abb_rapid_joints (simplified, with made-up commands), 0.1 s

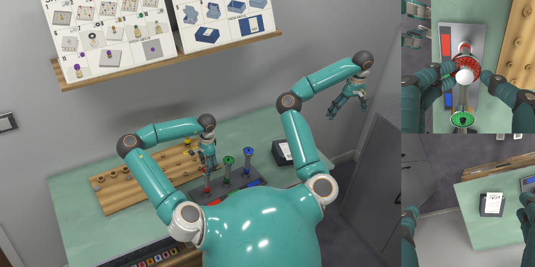R joints 133 23 78 88 61 115 -4, 341 -490 405, 0 0 -100, 0 100 0, 126, tips 0 -75 146, 12 74 147, -12 74 147. L joints 117 55 -79 113 -73 86 99, 402 68 197, 2 0 -100, 96 27 2, 30, tips 0 24 146, 12 -23 146, -12 -23 147. Torso joints 450. Base. Camera -671 374 1376, 72 -19 -67, -26 -96 -1
T_ROB_R: MoveAbsJ [133.5,22.8,78.5,88.3,60.9,114.7,-4.5], v10, fine, tool0;
T_ROB_R: g_MoveTo 126.1;
T_ROB_R: Set_thumb [0.0,-74.9,145.6];
T_ROB_R: Set_index [11.5,73.6,146.7];
T_ROB_R: Set_middle [-11.5,73.6,146.7];
T_ROB_L: MoveAbsJ [117.5,54.8,-78.6,113.5,-72.9,86.2,99.4], v10, fine, tool0;
T_ROB_L: g_MoveTo 30.3;
T_ROB_L: Set_thumb [0.0,24.0,145.5];
T_ROB_L: Set_index [11.5,-23.5,146.4];
T_ROB_L: Set_middle [-11.5,-23.4,146.7];
Set_torso [450.4];
Set_base [0.0,0.0,0.0];

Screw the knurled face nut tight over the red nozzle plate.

T_ROB_L: MoveAbsJ [119.2,55.2,-80.7,113.7,-72.0,84.9,126.1], v100, fine, tool0;
T_ROB_L: Set_thumb [0.0,24.9,145.5];
T_ROB_L: Set_index [11.5,-23.7,146.3];
T_ROB_L: Set_middle [-11.5,-22.8,146.7];
Set_base [0.0,-0.1,0.0];
